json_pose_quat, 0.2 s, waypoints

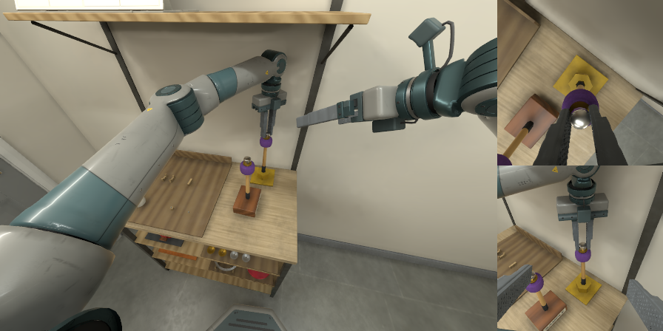R 538 -139 1302, 67 45 -59, 47 -87 -14, 128. L 753 -3 1119, 0 0 -100, 64 -77 0, 25. Base. Camera 139 7 1507, 72 8 -69, 11 -99 0
{"right": {"position": [0.538, -0.139, 1.302], "rotation": [0.171, -0.873, -0.185, -0.418], "gripper": 0.128}, "left": {"position": [0.753, -0.003, 1.119], "rotation": [0.002, -0.940, -0.342, 0.000], "gripper": 0.025}, "base": [0.000, 0.000, 0.000]}

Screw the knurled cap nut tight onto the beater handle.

{"right": {"position": [0.538, -0.140, 1.302], "rotation": [0.171, -0.872, -0.185, -0.419]}, "left": {"position": [0.752, -0.003, 1.120], "rotation": [0.002, -0.788, -0.615, 0.000], "gripper": 0.041}, "base": [0.000, -0.001, 0.000]}
